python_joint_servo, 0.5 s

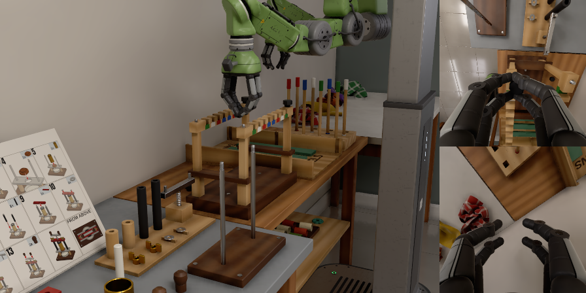R joints 21 -6 79 41 120 151 42, 504 -347 1038, 1 3 -100, 56 83 3, 33, tips 18 -25 146, 18 25 147, -18 24 146, -18 -25 147. L joints 76 -18 91 41 117 152 -138, 181 596 1042, 0 -1 -100, 100 3 0, 0, tips 20 4 145, 18 -6 145, -18 -3 146, -18 7 146. Torso joints 793. Base. Camera -407 1739 1301, 48 -84 -26, -87 -49 -2
right.servo_j([0.362, -0.103, 1.381, 0.712, 2.091, 2.631, 0.732])
right.gripper.move(0.033)
right.move_thumb(0.018, -0.025, 0.146)
right.move_index(0.018, 0.025, 0.147)
right.move_middle(-0.018, 0.024, 0.146)
right.move_ring(-0.018, -0.025, 0.147)
left.servo_j([1.329, -0.319, 1.585, 0.722, 2.042, 2.650, -2.407])
left.gripper.move(0.000)
left.move_thumb(0.020, 0.004, 0.145)
left.move_index(0.018, -0.006, 0.145)
left.move_middle(-0.018, -0.003, 0.146)
left.move_ring(-0.018, 0.007, 0.146)
torso.move(0.793)
base.move(0.000, 0.000, 0.000)

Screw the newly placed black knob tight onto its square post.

right.move_middle(-0.018, 0.023, 0.147)
right.move_ring(-0.018, -0.024, 0.147)
left.servo_j([1.330, -0.305, 1.549, 0.762, 2.000, 2.700, -2.222])
left.move_thumb(0.018, -0.012, 0.137)
left.move_index(0.018, 0.016, 0.133)
left.move_middle(-0.018, 0.022, 0.131)
left.move_ring(-0.018, -0.019, 0.131)
